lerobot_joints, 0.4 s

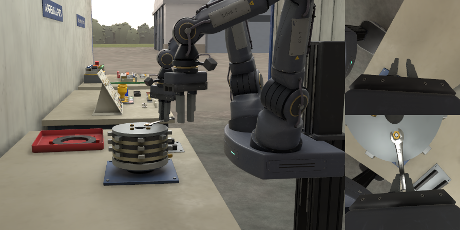R joints -60 35 -57 116 10 44 134, 395 -151 1000, 3 -2 -100, 73 -69 4, 12. L joints 25 5 19 108 -24 67 -57, 378 317 1087, 0 1 -100, 86 51 0, 21. Torso joints 571. Base. Camera 525 1374 1289, -10 -98 -18, -99 11 0
{"right_j1.pos": -59.7, "right_j2.pos": 34.7, "right_j3.pos": -56.7, "right_j4.pos": 116.3, "right_j5.pos": 9.9, "right_j6.pos": 44.3, "right_j7.pos": 133.9, "right_grip.pos": 11, "left_j1.pos": 25.4, "left_j2.pos": 5.0, "left_j3.pos": 18.6, "left_j4.pos": 107.6, "left_j5.pos": -23.8, "left_j6.pos": 66.9, "left_j7.pos": -57.2, "left_grip.pos": 19, "t1.pos": 570.6, "forward.pos": 0.0, "left.pos": 0.0, "turn_left.pos": 0.0}

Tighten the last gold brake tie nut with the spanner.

{"right_j1.pos": -63.9, "right_j2.pos": 35.5, "right_j3.pos": -57.9, "right_j4.pos": 117.8, "right_j5.pos": 13.9, "right_j6.pos": 46.1, "right_j7.pos": 142.6, "right_grip.pos": 0, "left_j1.pos": 25.6, "left_j2.pos": 5.0, "left_j3.pos": 18.4, "left_j4.pos": 107.6, "left_j5.pos": -23.6, "left_j6.pos": 66.8, "left_j7.pos": -57.6, "left_grip.pos": 19, "t1.pos": 570.7, "forward.pos": -0.1, "left.pos": 0.0, "turn_left.pos": 0.0}
